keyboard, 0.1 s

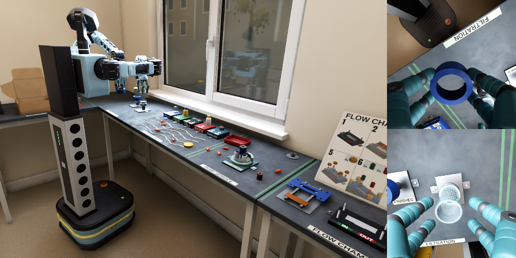R -371 350 1745, 0 100 0, 54 0 -84, 49, tips 19 -33 131, 19 32 131, -19 33 131, -19 -33 131. L -498 314 1613, 0 100 0, -15 0 99, 41, tips 19 28 131, 19 -29 131, -19 -29 131, -19 29 131. Base. Camera 505, 1 35 94, 100 -3 0

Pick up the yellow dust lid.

R> d10 r3 s18 L> d5 w6 q3 x15
